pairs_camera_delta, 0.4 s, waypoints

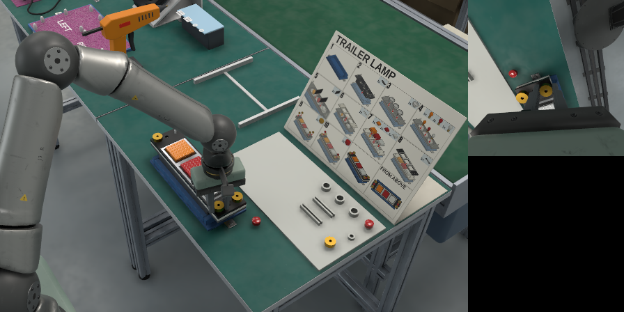R -35 112 1323, -1 71 71, -94 23 -24, 24. Base. Camera 1089, 1 -71 -70

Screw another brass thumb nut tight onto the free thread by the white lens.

rotation rx=-0.2 ry=+19.6 rz=+19.4 grip=+15 | base forward=+0 left=+0 turn_left=+0.0
